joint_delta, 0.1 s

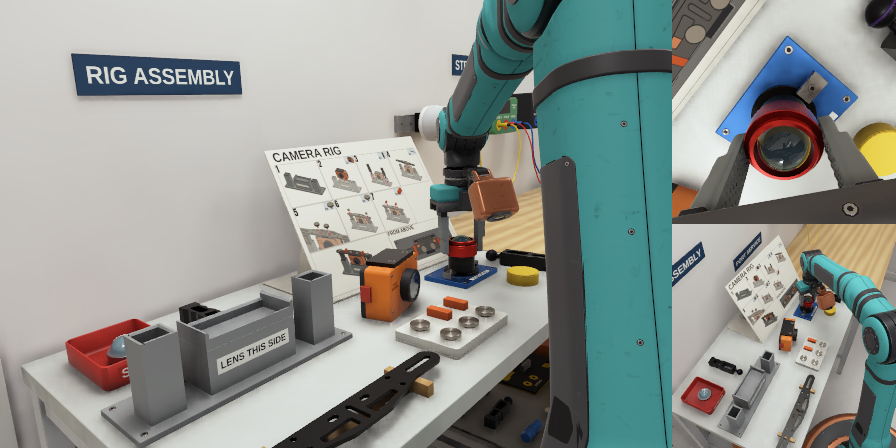R joints 42 9 101 0 69 168, 560 -450 62, 0 0 -100, -50 -86 0, 58. Camera -36 334 323, 76 -61 -21, -63 -77 -5

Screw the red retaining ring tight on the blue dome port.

R499500501495498284512
